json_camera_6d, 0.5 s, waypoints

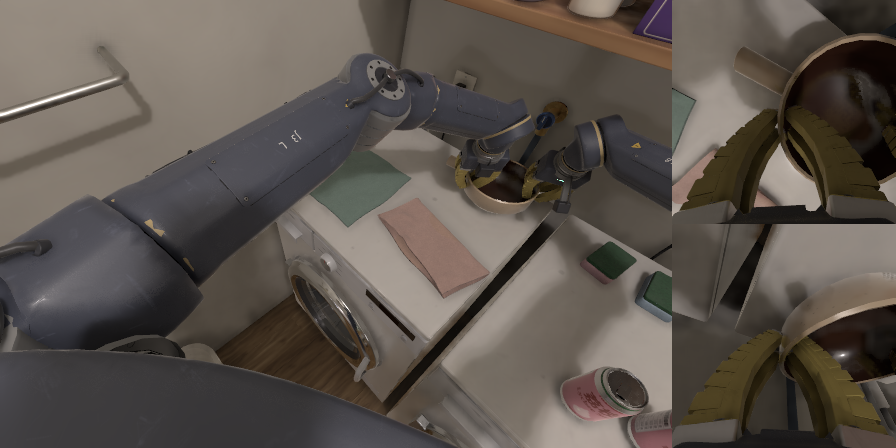R 514 -83 802, 8 30 95, -93 -33 18, 5. L 354 -115 826, 9 34 93, 99 7 -13, 5. Head 21 52. Camera 628, 0 -62 -79
{"right": {"position": [0.514, -0.083, 0.802], "rotation": [-0.364, 0.898, -0.249, -0.928, -0.328, 0.177], "gripper": 0.005}, "left": {"position": [0.354, -0.115, 0.826], "rotation": [0.111, -0.936, 0.334, 0.989, 0.072, -0.126], "gripper": 0.005}, "head": [0.368, 0.907]}

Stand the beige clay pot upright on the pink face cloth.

{"right": {"position": [0.497, -0.090, 0.770], "rotation": [-0.363, 0.897, -0.251, -0.928, -0.324, 0.185], "gripper": 0.000}, "left": {"position": [0.340, -0.126, 0.796], "rotation": [0.145, -0.932, 0.334, 0.984, 0.100, -0.147], "gripper": 0.000}, "head": [0.368, 0.907]}
